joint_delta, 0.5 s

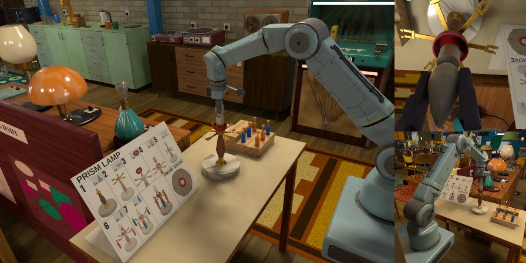R joints 3 40 -3 74 -20 78 -44, 659 -48 291, -1 0 -100, -28 96 0, 33. Torso joints 525. Camera 114 850 760, 52 -71 -47, -82 -56 -6

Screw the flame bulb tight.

R427535357455594531999498
